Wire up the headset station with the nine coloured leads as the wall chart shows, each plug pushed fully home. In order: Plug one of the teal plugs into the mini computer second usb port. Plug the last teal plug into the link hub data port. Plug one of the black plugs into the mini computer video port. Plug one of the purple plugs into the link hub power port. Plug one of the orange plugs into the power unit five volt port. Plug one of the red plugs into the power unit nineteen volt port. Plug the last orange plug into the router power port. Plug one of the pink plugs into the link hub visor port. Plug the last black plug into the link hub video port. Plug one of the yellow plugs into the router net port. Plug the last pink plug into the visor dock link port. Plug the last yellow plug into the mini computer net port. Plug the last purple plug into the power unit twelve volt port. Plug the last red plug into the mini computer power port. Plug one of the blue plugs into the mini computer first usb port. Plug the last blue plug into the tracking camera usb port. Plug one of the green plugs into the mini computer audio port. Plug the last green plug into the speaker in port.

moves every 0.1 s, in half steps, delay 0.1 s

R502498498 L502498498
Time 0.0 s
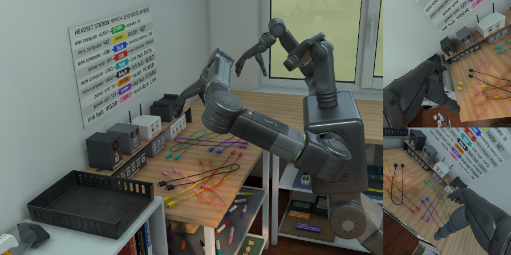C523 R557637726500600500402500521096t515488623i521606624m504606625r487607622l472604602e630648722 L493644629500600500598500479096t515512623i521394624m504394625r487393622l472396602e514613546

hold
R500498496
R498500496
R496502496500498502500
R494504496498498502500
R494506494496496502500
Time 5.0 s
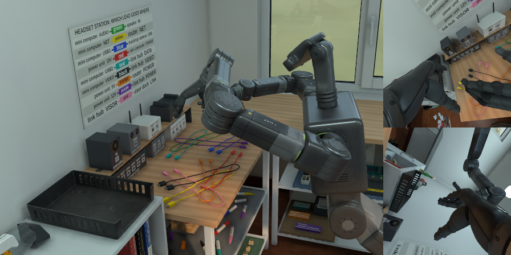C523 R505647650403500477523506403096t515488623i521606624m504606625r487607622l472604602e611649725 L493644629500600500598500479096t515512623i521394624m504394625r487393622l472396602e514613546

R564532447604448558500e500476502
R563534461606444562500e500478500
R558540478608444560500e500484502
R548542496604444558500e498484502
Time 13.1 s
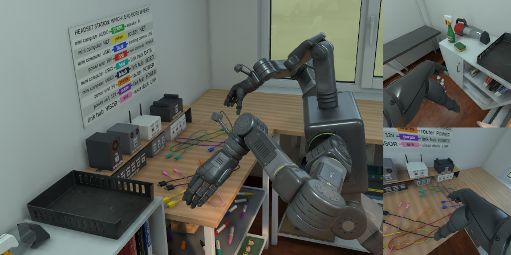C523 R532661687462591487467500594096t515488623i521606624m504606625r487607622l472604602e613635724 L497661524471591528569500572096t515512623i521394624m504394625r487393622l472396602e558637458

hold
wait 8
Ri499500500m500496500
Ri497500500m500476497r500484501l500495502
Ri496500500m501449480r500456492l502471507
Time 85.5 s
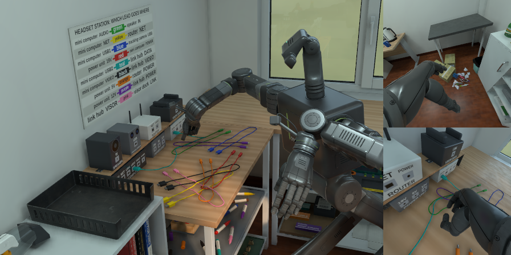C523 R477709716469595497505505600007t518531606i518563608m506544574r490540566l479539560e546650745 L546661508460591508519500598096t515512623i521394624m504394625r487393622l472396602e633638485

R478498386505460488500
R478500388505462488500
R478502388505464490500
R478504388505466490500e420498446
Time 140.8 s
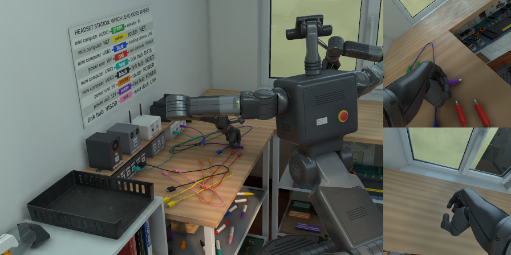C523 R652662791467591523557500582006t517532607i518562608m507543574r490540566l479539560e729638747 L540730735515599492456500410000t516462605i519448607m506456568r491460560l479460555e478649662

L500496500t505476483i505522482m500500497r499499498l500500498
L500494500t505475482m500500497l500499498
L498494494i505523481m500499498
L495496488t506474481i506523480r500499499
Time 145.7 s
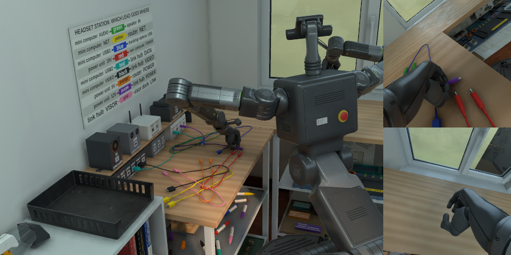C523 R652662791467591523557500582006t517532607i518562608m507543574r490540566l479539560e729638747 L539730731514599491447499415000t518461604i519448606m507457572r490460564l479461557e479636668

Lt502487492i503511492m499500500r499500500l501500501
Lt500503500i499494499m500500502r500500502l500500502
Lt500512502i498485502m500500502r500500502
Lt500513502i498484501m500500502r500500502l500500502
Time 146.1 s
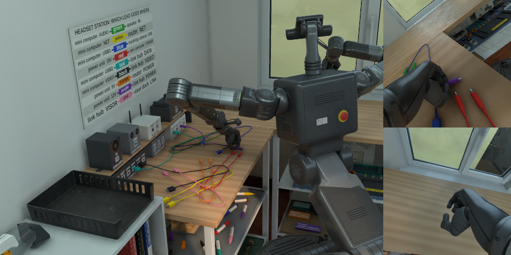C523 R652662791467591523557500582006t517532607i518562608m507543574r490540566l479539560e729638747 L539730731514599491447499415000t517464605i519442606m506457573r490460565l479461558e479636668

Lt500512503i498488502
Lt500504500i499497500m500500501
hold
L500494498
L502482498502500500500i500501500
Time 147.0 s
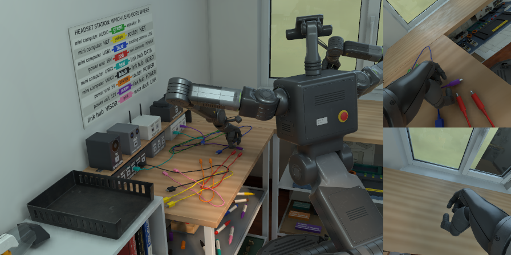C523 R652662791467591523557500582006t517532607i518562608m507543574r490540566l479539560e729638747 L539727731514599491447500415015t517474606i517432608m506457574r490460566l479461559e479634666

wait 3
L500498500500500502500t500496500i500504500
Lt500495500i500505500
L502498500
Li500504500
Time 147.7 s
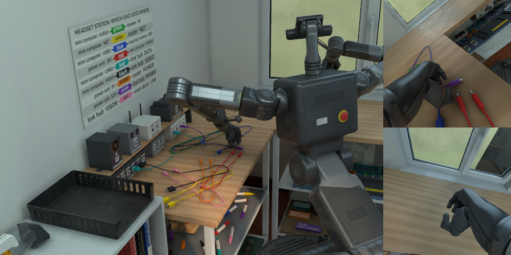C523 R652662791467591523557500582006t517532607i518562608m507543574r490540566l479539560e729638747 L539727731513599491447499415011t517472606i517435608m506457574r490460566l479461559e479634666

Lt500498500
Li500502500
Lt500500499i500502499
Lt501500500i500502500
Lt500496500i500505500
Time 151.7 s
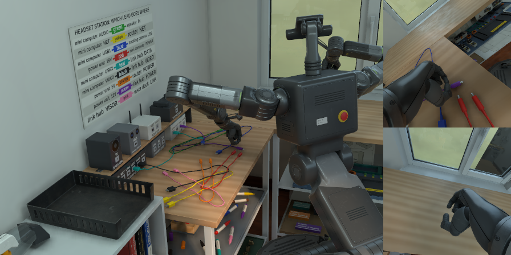C523 R652662791467591523557500582006t517532607i518562608m507543574r490540566l479539560e729638747 L540724732513599491447499416000t518461607i519448608m506457574r490460566l478461559e479632666

hold
Li499494500
hold
hold
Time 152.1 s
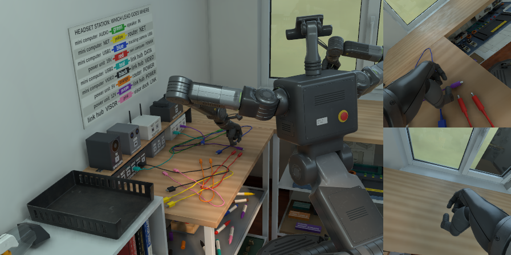C523 R652662791467591523557500582006t517532607i518562608m507543574r490540566l479539560e729638747 L540724732513599491447499415009t518470606i518435608m506457574r490460566l478461559e479632666

L500492500
L502478500502500502500
L502474498
hold
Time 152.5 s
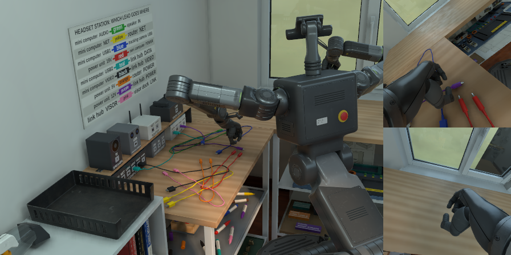C523 R652662791467591523557500582006t517532607i518562608m507543574r490540566l479539560e729638747 L540721732512599492447499415010t518471606i518435608m506457574r490460566l478461559e480631665

hold
hold
L495490510500494500500t500498500i500502500e498502496
L493480519500486500500t500496499i501504499r500500499e498510494
L490476527500476498500t500498500i500502500r500500501e495518488
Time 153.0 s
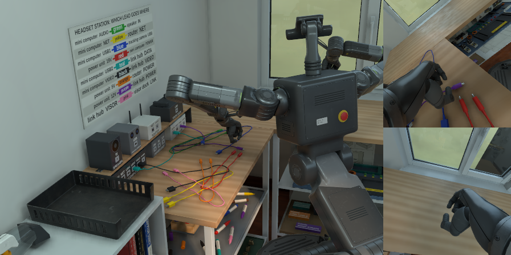C523 R652662791467591523557500582006t517532607i518562608m507543574r490540566l479539560e729638747 L539719733512599492449499414008t518470606i518436608m506457574r490460566l478461559e479631663

L490480525498470498500t500496499i501504498m500500499r500500499l501500499e493524487
Re500502502 L490482527500464500500t500501501i500500501m500500501r500500501l501500500e495530490
L490484527500462500500m500500501e496530496
L490484527500460500500e494530496
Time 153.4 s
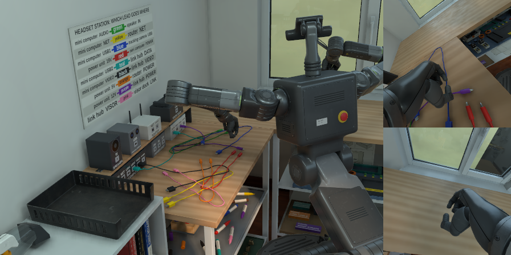C523 R652662791467591523557500582006t517532607i518562608m507543574r490540566l479539560e728638747 L538716738514599494468499405004t518467606i518439607m506457574r490460566l479461559e478637662

L492488523500460500500e498530506
L494488524500458500500
L494490522500458500500
L495490520502460500500
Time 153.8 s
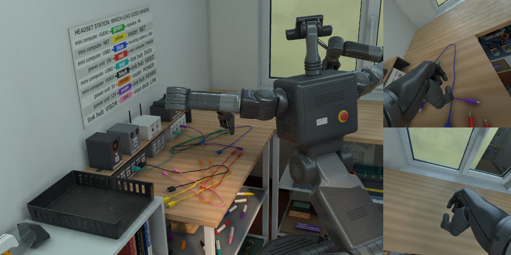C523 R652662791467591523557500582006t517532607i518562608m507543574r490540566l479539560e728639747 L536713744515599498495499400006t518469607i518438608m506457575r490460566l479461559e478641664

L497492518502460498500
L497492516502460498500
L497492516500458498500
L497492514500460500500
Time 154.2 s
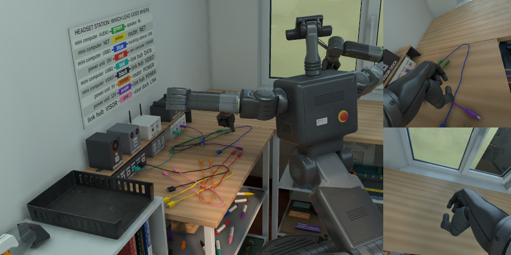C523 R652662791467591523557500582006t517532607i518562608m507543574r490540566l479539560e728639747 L535712747516599503519500402006t518469607i518438608m506457575r490460566l479461559e478642667

L499494514500460500500
L499494512500460500500
L499494512500460500500
L499494510500458500500e516496551
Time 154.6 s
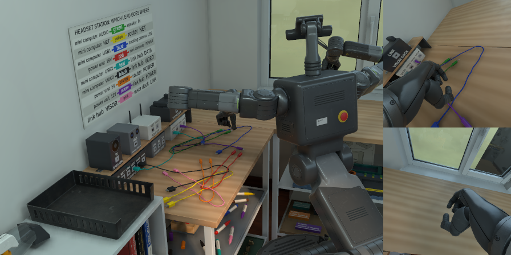C523 R652662791467591523557500582006t517532607i518562608m507543574r490540566l479539560e728639747 L535711750515599507545500411006t518469607i518438608m506457575r490460566l479461559e480643675

L501494508500460500500e518494551
L502494506500460500500
L502496506500460500500
L502496506500460500500
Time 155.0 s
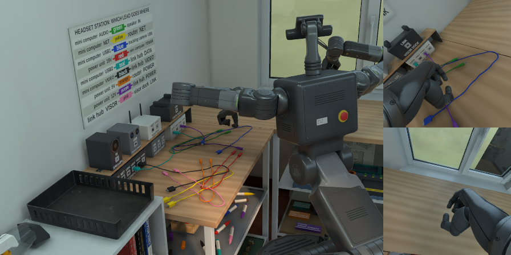C523 R652662792467591523557500582006t517532607i518562608m507543574r490540566l479539560e728638747 L535710752512599511571499429006t518469607i518438608m506457575r490460566l479461559e484643687

L504494506500460500500e524490552
L504494504500462500500
L506494502502466500500
L508494501500472500500
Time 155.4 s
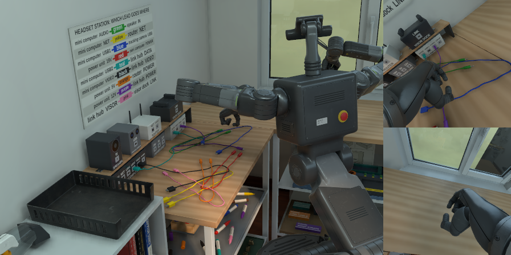C523 R652662792467591523557500582006t517532607i518562608m507543574r490540566l479539560e728639747 L535709754509599515587500451006t518469607i518438608m506457575r490460566l479461559e488642696

L510494499500480500500
L506496498500488500500
L502498498
hold
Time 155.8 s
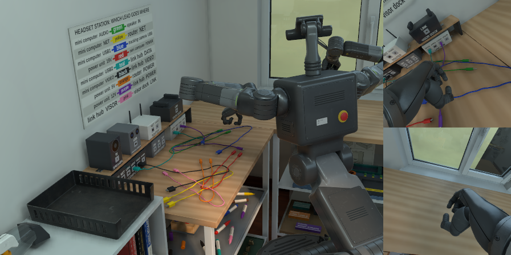C523 R652662792466591523557500582006t517532607i518562608m507543574r490540566l479539560e728639747 L537709754507598516593500462006t518469607i518438608m506457575r490460566l479461559e491642700

hold
B500500501
B498504509
B493510523
B488517541
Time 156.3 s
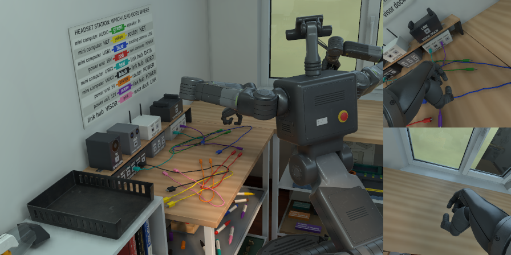C523 R650663792466591522556501583006t517532607i518562608m507543574r490540566l479539560e725639749 L535709753506599516593500464006t518469607i518438608m506457575r490460566l479461559e489642695

B484523555
B481528565
B479530569
B478530571
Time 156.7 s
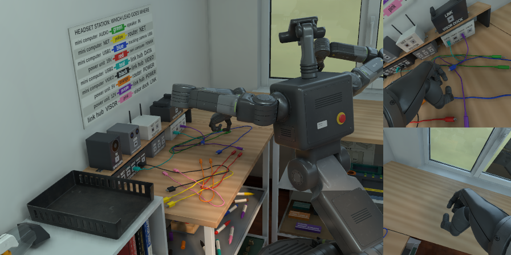C523 R622662784463591517541500591006t517532607i518562608m507543574r490540566l479539560e702639755 L516709728504598517598500479006t518469607i518438608m506457575r490460566l479461559e479642661

B479528568
B482524559
B487519547
B492512530
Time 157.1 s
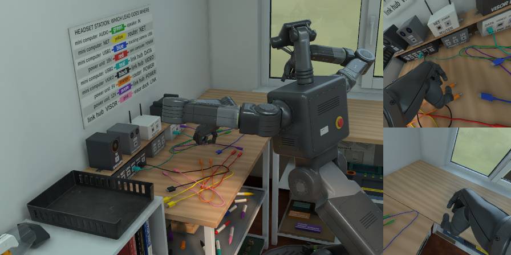C523 R594662771461591510524500597006t517532607i518562608m507543574r490540566l479539560e680639758 L500709696501598518600499497006t518469607i518438608m506457575r490460566l479461559e476642626

B497505513
hold
hold
hold
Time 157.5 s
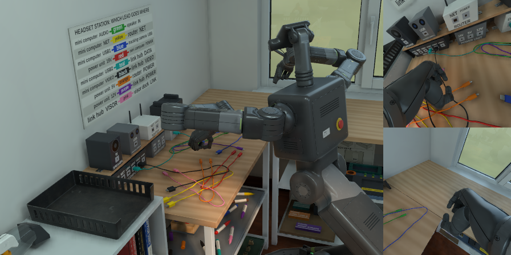C523 R589662769460591508521500598006t517532607i518562608m507543574r490540566l479539560e677639758 L498709690500598517600500501006t518469607i518438608m506457575r490460566l479461559e476642622

hold
hold
hold
hold
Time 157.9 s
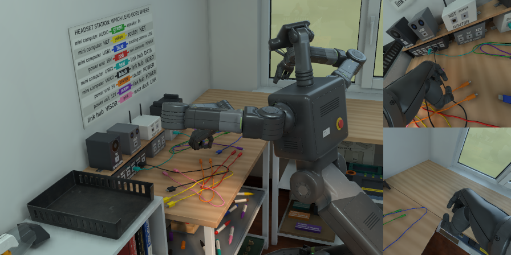C523 R589662769460591508520500598006t517532607i518562608m507543574r490540566l479539560e677639758 L498709690500599517600500501006t518469607i518438608m506457575r490460566l479461559e476642622

hold
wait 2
L500512504
L499528512500498500500
L499546514
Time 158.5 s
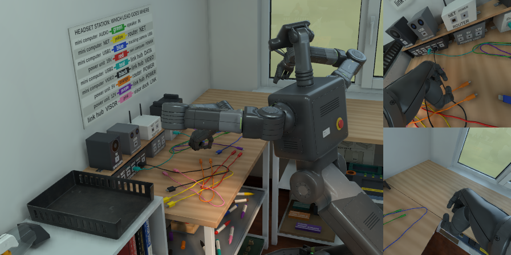C523 R589662769460591508520500598006t517532607i518562608m507543574r490540566l479539560e677639758 L498711691500599517600500502006t518469607i518438608m506457575r490460566l479461559e476644623

L497554510500496500500
L498558506500496500500
L498556504
L500546502502498502500
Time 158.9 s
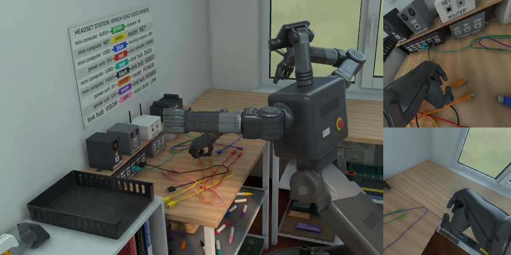C523 R589662769460591508520500598006t517532607i518562608m507543574r490540566l479539560e677639758 L497723693500599517600500504006t518469607i518438608m506457575r490460566l479461559e477650627

L500534502
L500524502
L500520504
L500514502
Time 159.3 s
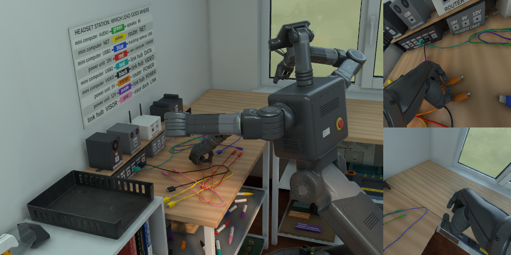C523 R589662769460591508520500598006t517532607i518562608m507543574r490540566l479539560e677639758 L497729694499598517600500505006t518469607i518438608m506457575r490460566l479461559e478654629

L500508500
hold
hold
hold
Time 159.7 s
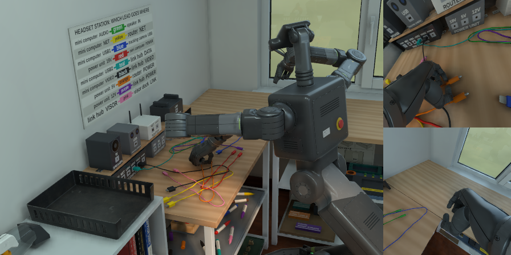C523 R589662769460591508520500598006t517532607i518562608m507543574r490540566l479539560e677639758 L497730694499598517600500504006t518468606i518438608m506457575r490460566l479461559e478655629

Lt500498500i500503499
Lt500495500i500505500
hold
Li501505500
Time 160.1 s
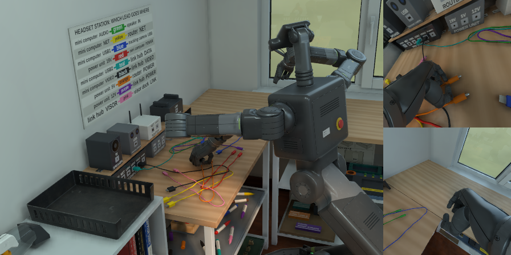C523 R589662769460591508520500598006t517532607i518562608m507543574r490540566l479539560e677639758 L497730694499598517600500504002t518466606i518441608m506457575r490460566l479461559e478655629

Li501505500
Lt500499500i501505500
Lt500503500i500501500
Lt501489494i502512493m500500498r500500498l500500499
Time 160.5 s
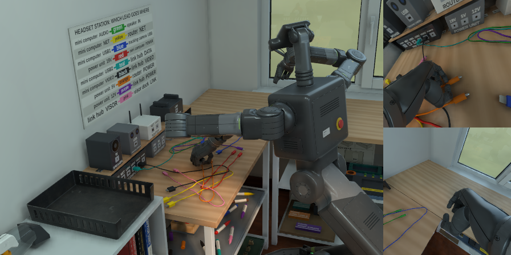C523 R589662769460591508520500598006t517532607i518562608m507543574r490540566l479539560e677639758 L497730694499598517600500504000t518465607i519446609m506457575r490460566l479461559e478655629

Lt503478485i505521483m500500497r500500497l500500497
Lt504471478i506526476m500500497
Li506525477m500500497r500500497
Lm500500497r500500497l501499498
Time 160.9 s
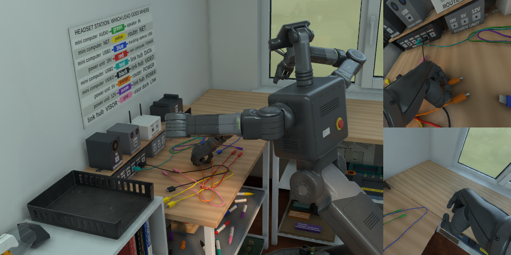C523 R589662769460591508520500598006t517532607i518562608m507543574r490540566l479539560e677639758 L497730694499598517600500504000t517462605i519448607m507457571r490460563l479461557e478655629

Lt505473479i506525478m500500497l501499498
Lm500500497r500500497l501499498
Lt506473478m500500497r500500497l500500498
hold
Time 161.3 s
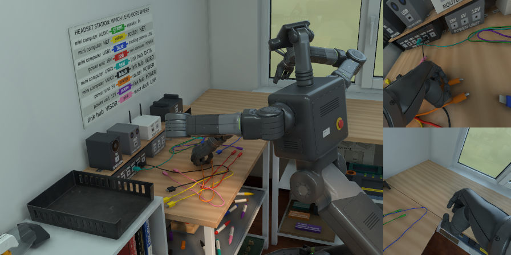C523 R589662769460591508520500598006t517532607i518562608m507543574r490540566l479539560e677639758 L497730694499598517600500505000t517461605i519448607m507457567r490460560l479460554e478655629

Lt506472478m500500497r500499497l500500498
hold
L500496498
L500490498t506472477i507527476m500499498r499499499l500499499
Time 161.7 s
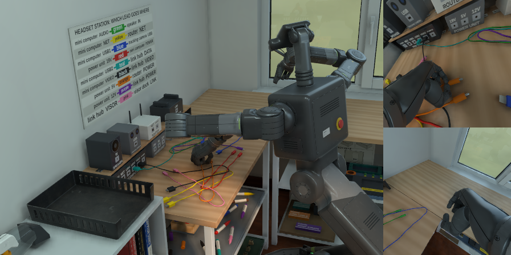C523 R589662769460591508520500598006t517532607i518562608m507543574r490540566l479539560e677639758 L497730694499598517600500505000t517461606i519448607m507457565r490459557l479460552e478655629

L500482498
L500472498
L498462500500498498500m500499499r500499499l500499499
L496450504500492496500
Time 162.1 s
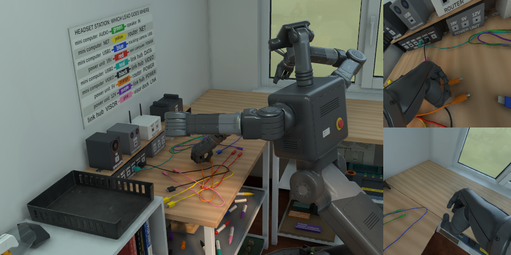C523 R589662769460591508520500598006t517532607i518562608m507543574r490540566l479539560e677639758 L497725695499598517600500505000t517461606i519448607m507455563r490458557l478459551e478653629

L489446511502484496500
L480450523506474494500
L471462534509466493500t505474479i506525478r500499500
L465478540511462493500t505476482i506523481m500500501
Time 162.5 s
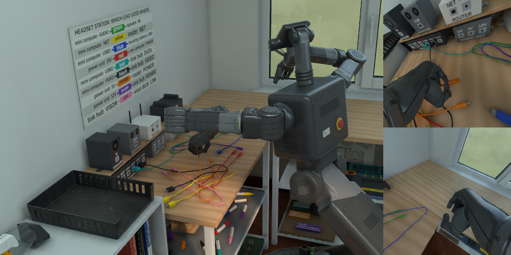C523 R589662769460591508520500598006t517532607i518562608m507543574r490540566l479539560e677639758 L493716699500598521598496521000t516461606i519448607m507455562r490458556l478458551e478649630

L463492541511460493500t505478485i505521484l500501501
L465500538511460493500t504481487i504519486m500501502r500500501
L467504536512460495500t504483489i504517488m500501502r500501502l501501502
L467506534512460495500t503486491i503514491m500501502r500501502
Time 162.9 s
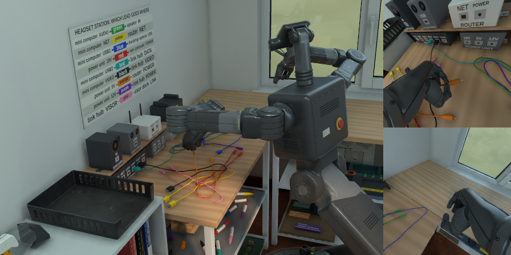C523 R589662769460591508520500598006t517532607i518562608m507543574r490540566l479539560e677639758 L486716707498596527588489546000t516462606i519448608m507456564r490458557l478459552e480651636

L468510532512460497500t503488493i503512493m500500503r500501502l501501502
L468510532512460497500t503491495i502509495r500500502
L466514532514460499500t502494497i501506497m500500503r500501502l500501502
L466514532514460499500t502495497i501505497m500500503r500501503l500500502
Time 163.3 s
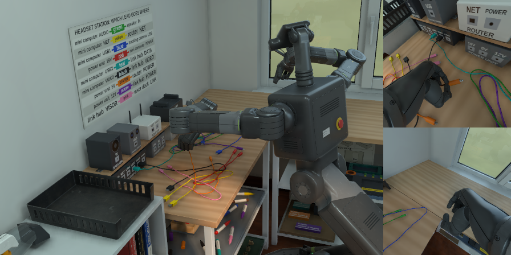C523 R589662769460591508520500598006t517532607i518562608m507543574r490540566l479539560e677639758 L479718714491594534572482567000t516462607i519448608m507456567r490459560l479460554e482655642

L461516533514460499500i501506497l500500502
L459518535514460499500t502493497m500500502
L455522535512462501500t502492496i501507496
L451524534512466501500
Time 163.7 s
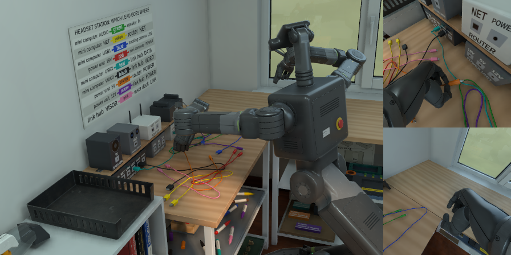C523 R589662769460591508520500598006t517532607i518562608m507543574r490540566l479539560e677639758 L471722722482591538551475582000t516463607i519448608m507456570r490459562l478460556e487659649

L449524532508476503500t502491495i502508495
L454520525506488502500
L465514515t503490495i502509495
L475504508
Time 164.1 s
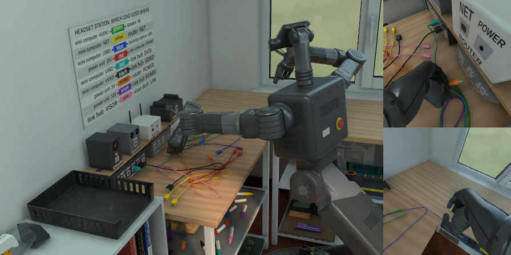C523 R589662769460591508520500598006t517532607i518562608m507543574r490540566l479539560e677639758 L462727727477589539542473587000t516463607i519448608m507456570r490459562l478460556e491662655

L490500503500500500500t503489494i502510494m500500499
L496498500
Lt503487493i503511493r500499499
hold
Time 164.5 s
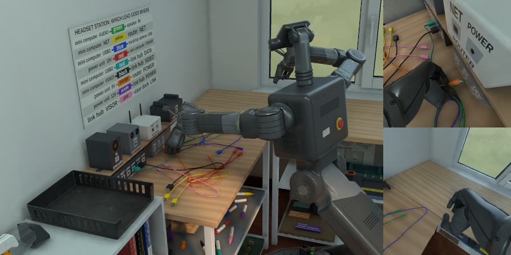C523 R589662769460591508520500598006t517532607i518562608m507543574r490540566l479539560e677639758 L460727728477589539542473587000t516463607i519449608m507456569r490459562l478460556e492662656

Lt503486492i503512492l501500499
hold
Lt503485491i503513491
hold
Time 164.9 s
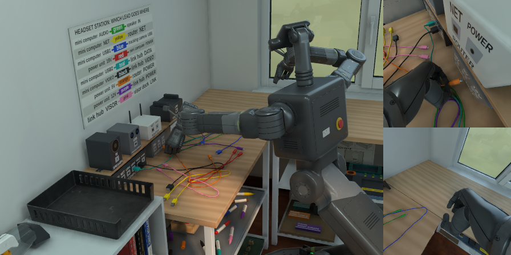C523 R589662769460591508520500598006t517532607i518562608m507543574r490540566l479539560e677639758 L460727728477589539542473587000t516463607i519449608m507456569r490459561l479460555e492662656

Lt503484490i503514490m500500499r500500499
hold
Lt503483489i503515489
hold
Lt503486492i502513492
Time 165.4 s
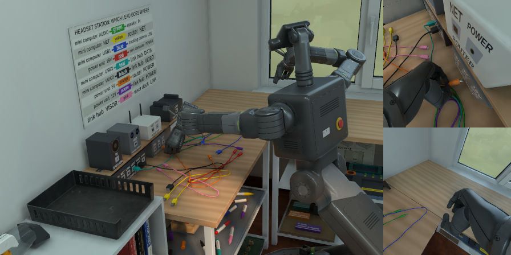C523 R589662769460591508520500598006t517532607i518562608m507543574r490540566l479539560e677639758 L460727728477589539542473587000t516463607i519449608m507456568r490459560l479460555e492662656

L500498498500496500500t503489494i502510494
L500498498500490500500t502492496i501507496r500500501
L502498498500484498500t502495497i501505497m499500501l500500501
L502498498500484498500
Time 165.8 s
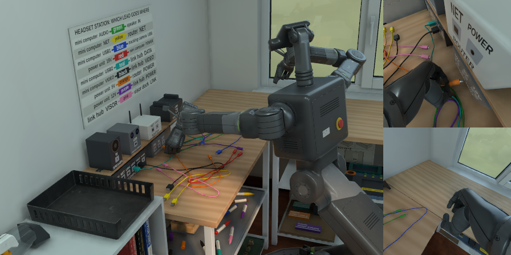C523 R589662769460591508520500598006t517532607i518562608m507543574r490540566l479539560e677639758 L460727728475589538538473588000t516463607i519449608m507456568r490459561l479460555e493662657

L502498498500484500500t502494497m500500502r500501502l500500502
L500498498500484500500t502493496l500500501
L500498498500484500500t502492496i500506496
L500498498500484500500
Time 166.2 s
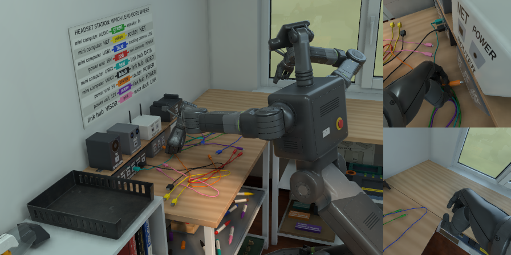C523 R589662769460591508520500598006t517532607i518562608m507543574r490540566l479539560e677639758 L460727728472589535528473592000t516463607i520449608m507456570r491460563l479460557e496663661

L500498500t502491495i501508495r499500499
L498498500
L496498500t503489494i502509494
L498498500502500500500
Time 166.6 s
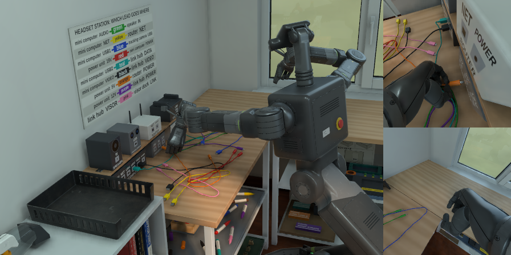C523 R589662769460591508520500598006t517532607i518562608m507543574r490540566l479539560e677639758 L460727728470589533522473594000t516463607i521449608m507456570r490460562l478460557e497663662

Lt502492496i499506496r500499500
Lt502494497i500504497
hold
hold
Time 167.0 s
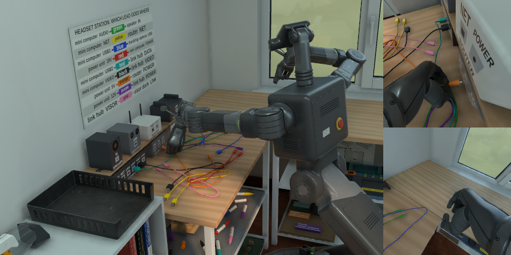C523 R589662769460591508520500598006t517532607i518562608m507543574r490540566l479539560e677639758 L459727728470589534522472593000t515463607i519449608m507456570r490459562l478460557e497663662

Lt503493497i501506497r500500501
hold
Lt503492496i502507496
hold
